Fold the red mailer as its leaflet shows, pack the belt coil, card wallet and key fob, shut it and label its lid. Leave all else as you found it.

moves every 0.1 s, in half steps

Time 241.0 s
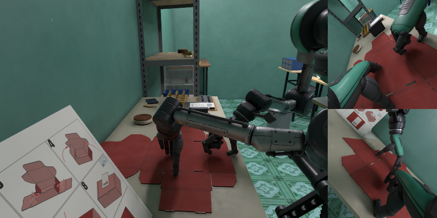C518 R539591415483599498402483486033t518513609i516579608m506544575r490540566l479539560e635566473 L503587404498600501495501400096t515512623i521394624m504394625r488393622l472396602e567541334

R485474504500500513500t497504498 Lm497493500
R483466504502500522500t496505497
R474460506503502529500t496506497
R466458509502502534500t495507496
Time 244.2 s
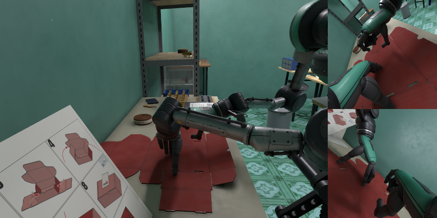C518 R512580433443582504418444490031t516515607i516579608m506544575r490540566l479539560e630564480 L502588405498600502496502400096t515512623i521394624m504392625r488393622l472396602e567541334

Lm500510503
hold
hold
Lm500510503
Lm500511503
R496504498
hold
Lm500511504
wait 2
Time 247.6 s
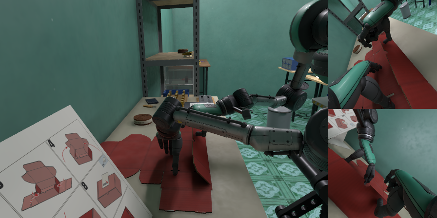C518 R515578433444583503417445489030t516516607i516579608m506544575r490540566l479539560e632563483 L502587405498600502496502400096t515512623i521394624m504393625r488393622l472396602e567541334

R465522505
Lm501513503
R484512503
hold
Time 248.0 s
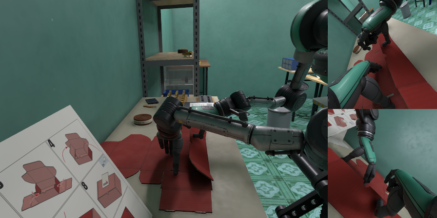C518 R514579433444583503418444489030t516515607i516579608m506544575r490540566l479539560e631564482 L502587405498600501496501400096t515512623i521394624m503393625r488393622l472396602e567541334

Lm503514503
hold
hold
hold
Rt499502500
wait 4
Lm503514503
hold
hold
Lm503515502
hold
hold
R512494495e509498508 Lm503515503
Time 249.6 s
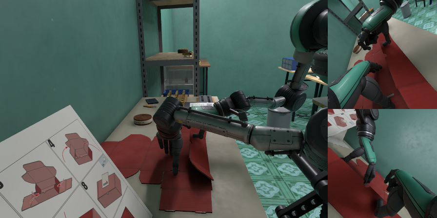C518 R514579433444583503417445489031t516515607i516579608m506544575r490540566l479539560e631564482 L502587406498600501497501400096t515512623i521394624m504393625r488393622l472396602e567541334

R541480490500500497500
R569482493499498496500t500501500
R582492508498496494500t501500500
R567504541496490495500 Lm500515503
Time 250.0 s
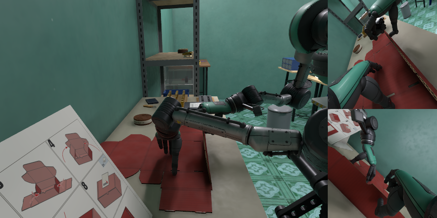C518 R527575432446584502416446489029t515517607i516579608m506544575r490540566l479539560e640562486 L502587405498600502496502400096t515512623i521394624m506393625r488393622l472396602e567541334

R543512571493484495500t501499500
R526516585492478496500
R516514583490476498500t500498500e519410614
R500512557495472494500t500499500e480408602 Lm500515504
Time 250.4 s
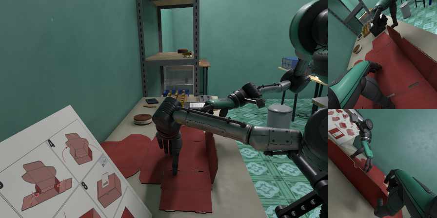C518 R534578448448585489418447479030t516516607i516579608m506544575r490540566l479539560e648547509 L502587406498600502496501400096t515512623i521394624m505394625r488393622l472396602e567541334

R483510530500468490500
R470508511504464489500
R468510505504464489500
R470508504505470488500
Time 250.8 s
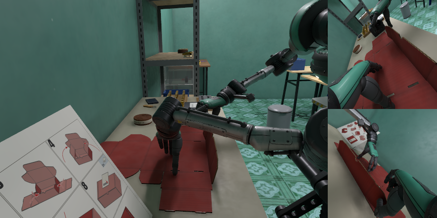C518 R531579452458588478423453458030t516516607i516579608m506544575r490540566l479539560e634530524 L502587405498600502496502400096t515512623i521394624m504393625r488393622l472396602e567541334

R472510500507472489500
R473510496505474491500t499500500e434452510
R474508493504476492500e439458504
R476508489505478493500e439460498
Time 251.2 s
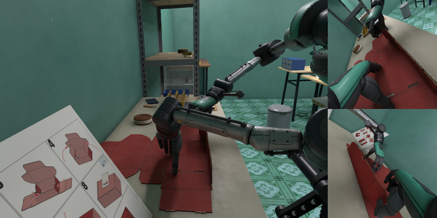C518 R526581451468591474429459443031t516515607i516579608m506544575r490540566l479539560e619519527 L502587405498600502496502400096t515512623i521394624m504394626r488393622l472396602e567541334

R474508487505478493500e441466494
R475508485503478495500e450482489
R475506479502476499500t499500500e465508485
R476504473500472500500 Lm500514503
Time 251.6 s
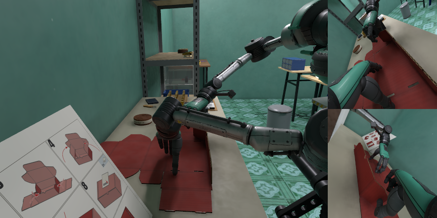C518 R521582449475593473438463431031t516515607i516579608m506544575r490540566l479539560e609515525 L502587406498600502496502400096t515512623i521394624m504394626r488393622l472396602e567541334

R479506465500468500500
R483506457498464501500 Lm500514502
R492506452498462501500
R501506450500464500500
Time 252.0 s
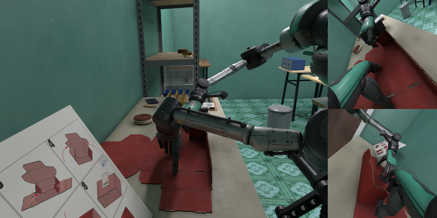C518 R518583440483593466458462417031t515515607i516579608m506544575r490540566l479539560e602523518 L502587406498600502496502400096t515512623i521394624m504394625r488393622l472396602e567541334

R509504451500464500500
R519506454500464500500t501501500 Lm501513503
R529506456500470500500
R531506462499476498500
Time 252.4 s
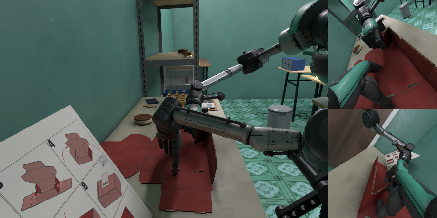C518 R523584430491593463481462409030t515516607i516579608m506544575r490540566l479539560e597527512 L502587406498600502496502400096t515512623i521394624m504394625r488393622l472396602e567541334

R519504479e492498494
R505502493
R497500500502500499500
hold
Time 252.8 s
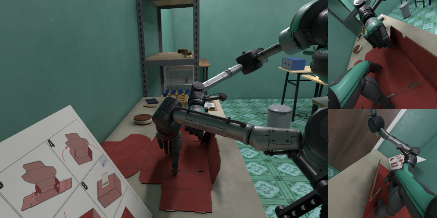C518 R526584427494593463486462409030t516516607i516579608m506544575r490540566l479539560e596527512 L502587406498600502496501400096t515512623i521394624m504394625r488393622l472396602e567541334

R497502500500500500500t501499500 Lm500514504
hold
hold
hold
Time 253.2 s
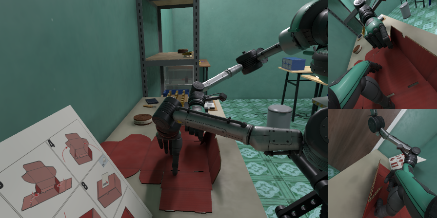C518 R526584427494593463486462408031t516515607i516579608m506544575r490540566l479539560e596527512 L502587405498600502496502400096t515512623i521394624m504393626r488393622l472396602e567541334

hold
R478502521500514500500
R463500543500528500500 Lm500514503
R467498551500536500500
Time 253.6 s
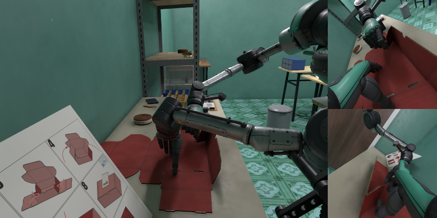C518 R522584431490593464477462410031t516515607i516579608m506544575r490540566l479539560e597526513 L502587405498600502496502400096t515512623i521394624m504393626r488393622l472396602e567541334

R478498549500536500500
R488496549500536500500 Lm500514502
R496490545502534499500t499500500
R502472534502516499500
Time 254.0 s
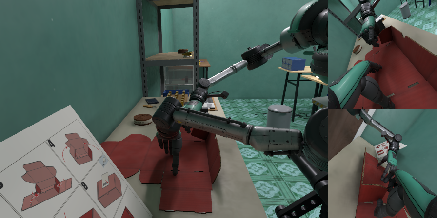C518 R519582442481593468454463419031t516515607i516579608m506544575r490540566l479539560e605522520 L502587406498600502496502400096t515512623i521394624m504394625r488393622l472396602e567541334

R503454523503494497500 Lm501513503
R500448513506476498500e488474505
R492448506507468496500
R470458514509474495500
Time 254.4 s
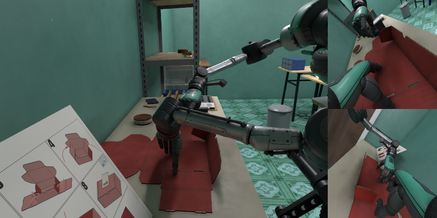C518 R520571446486594469464466413031t515515607i516579608m506544575r490540566l479539560e604517522 L502587405498600502496501400096t515512623i521394624m504393625r488393622l472396602e567541334

R446472526511486494500
R423494535512502493500
R406514540511518494500
R401526543511524494500e449498459
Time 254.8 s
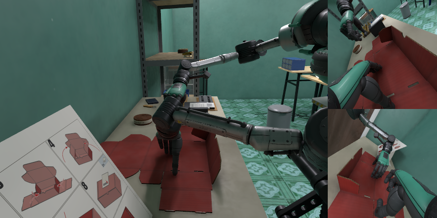C518 R506569453491597476463475411031t515515607i516579608m506544575r490540566l479539560e593516515 L502587405498600502496502400096t515512623i521394624m504393625r488393622l472396602e567541334

R405530542512524495500e448496455
R420546535510522497500e455506454
R440566528507516499500e465520454
R466578518506510501500 Lm500513503
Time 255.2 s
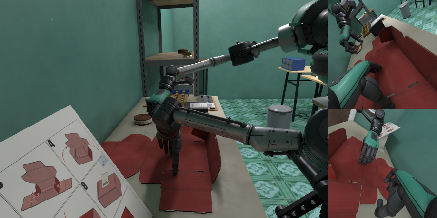C518 R491577460492598483450481415031t515515607i516579608m506544575r490540566l479539560e583518505 L502587406498600502496502400096t515512623i521394624m504394625r488393622l472396602e567541334

R485574507
R497550503
hold
R496504501
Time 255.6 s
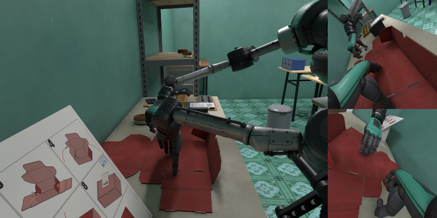C518 R488589462491598485448482416031t515515607i516579608m506544575r490540566l479539560e582522501 L502587405498600502496502400096t515512623i521394624m504394625r488393622l472396602e567541334

hold
Lm500513504
R497504500
R497512500
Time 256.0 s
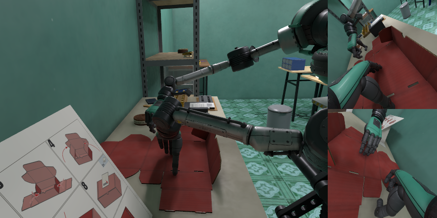C518 R488589462490598485448483416031t515515607i516579608m506544575r490540566l479539560e581522501 L502587405498600502496502400096t515512623i521394624m504393626r488393622l472396602e567541334

R494522499
R494526499 Lm500514503
R496522498
R496512493
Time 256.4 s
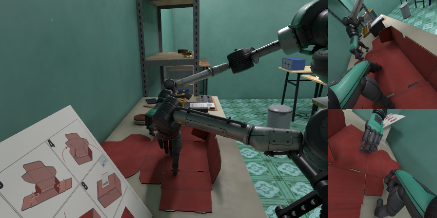C518 R488592462490598486448483417031t516515607i516579608m506544575r490540566l479539560e581524498 L502587405498600502496502400096t515512623i521394624m503393626r488393622l472396602e567541334

R496512483
R494512477t501500500
R495510478 Lm501513502
R497504484
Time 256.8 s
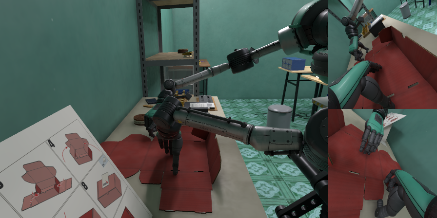C518 R487592460490599486448483416032t514514607i516579608m506544575r490540566l479539560e580524497 L502587406498600502496502400096t515512623i521394624m503394625r488393622l472396602e567541334

R497498487
R497490487496500501500t503502500 Lm501512503
R497482487493500501500 Lm501511503
R499474486486498501500t504503499
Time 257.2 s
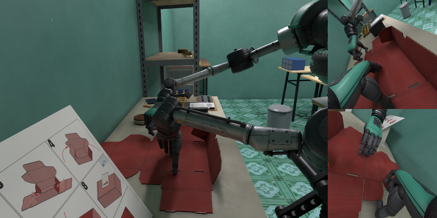C518 R487589459490598483448480417032t514514608i516579608m506544575r490540566l479539560e581523499 L502587406498600502496501400096t515512623i521394624m504396625r488393622l472396602e567541334

R498468481476494502500t504504498 Lm500510503
R498466478470490504500 Lm500509503
R498468473468488505500t504504498 Lm500508503
R499472467471488508500e496510485 Lm500506503
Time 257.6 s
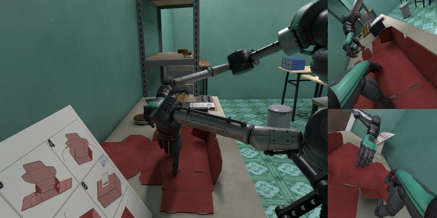C518 R487581455488592463455462419029t516517607i516579608m506544575r490540566l479539560e581525497 L502587405498600501496501400096t515512623i521394624m504397625r488393622l472396602e567541334

R500478462472488513500e496512483
R499484452477486516500t503500500e496516480 Lm500505503
R500492446484484518500t503498500 Lm500505503
R502506442492484522500t503497501 Lm500504503
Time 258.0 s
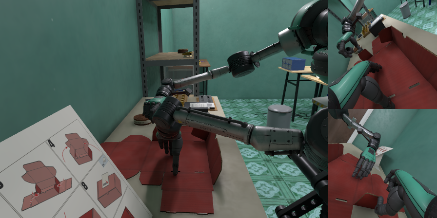C518 R487575445481584449470446422025t517521605i516579608m506544575r490540566l479539560e580527494 L502587405498600501496501400096t515512623i521394624m504396625r488393622l472396602e567541334

R500516440498484523500t502495501
R500526446499486521500t502493502 Lm500504503
R495524450497490518500t500496501
R496534457497496513500t499497500 Lm500504503
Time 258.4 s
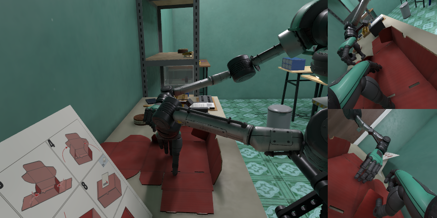C518 R487580434473580447485442420032t519514607i516579608m506544575r490540566l479539560e578531487 L502587405498600502496502400096t515512623i521394624m504395626r488393622l472396602e567541334

R495538465498500507500 Lm500503503
R495528481497500503500t498499500
Rt498500500 Lm499502502
hold
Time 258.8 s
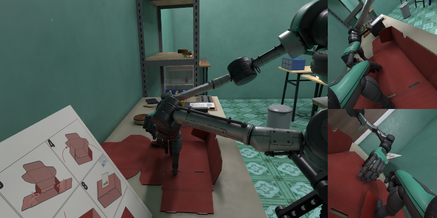C518 R487584430472579446487441421032t516514608i516579608m506544575r490540566l479539560e577533482 L502587405498600502496502400096t515512623i521394624m505395626r488393622l472396602e567541334

Rt499501499
Lm499501502
hold
Rt499501499 Lm499500501
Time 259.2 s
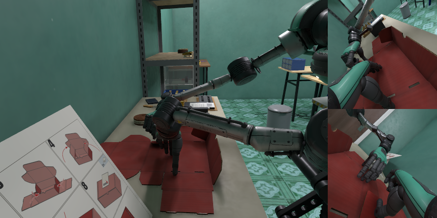C518 R487584430472579446487441421031t516515607i516579608m506544575r490540566l479539560e577533482 L502587405498600502496502400096t515512623i521394624m504395626r488393622l472396602e567541334

R497490513502500496500
R502466534505500491500
R506450552513502484500t500499500e513470570 Lm499500502
R513450557521506478500t501499500e515458575
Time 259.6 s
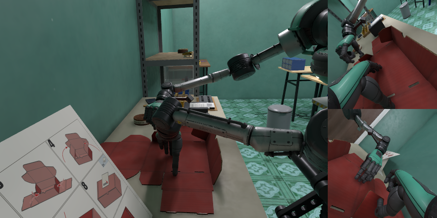C518 R488576438478585452481448417030t515516607i516579608m506544575r490540566l479539560e579530490 L502587405498600501496501400096t515512623i521394624m504395625r488393622l472396602e567541334

R521462560524508475500e518456573
R527472571525506477500e520456566 Lm499500502
R530488584523504481500e524462558 Lm499499502
R530502594521502488500e529472548
